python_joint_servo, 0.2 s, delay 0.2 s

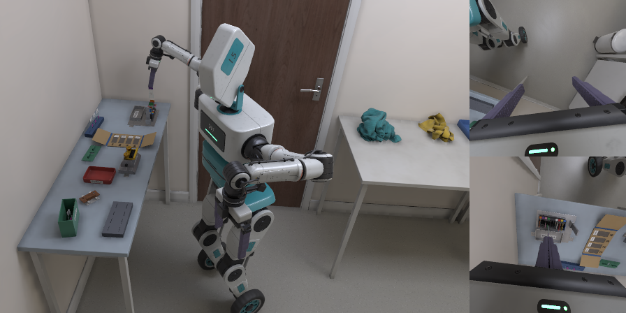R joints 94 123 -73 73 86 -97 -18, 103 -774 199, 18 -11 -98, 53 85 1, 0. L joints 5 118 8 95 120 -99 8, 351 489 313, 0 0 -100, 0 100 0, 128. Torso joints 378. Base. Camera 837 1172 1262, -46 -66 -60, -85 52 7
right.servo_j([1.637, 2.153, -1.274, 1.281, 1.505, -1.700, -0.319])
right.gripper.move(0.000)
left.servo_j([0.087, 2.066, 0.133, 1.656, 2.090, -1.733, 0.140])
left.gripper.move(0.128)
torso.move(0.378)
base.move(0.000, 0.000, 0.000)

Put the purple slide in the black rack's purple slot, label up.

right.servo_j([1.688, 2.156, -1.426, 1.207, 1.501, -1.575, -0.386])
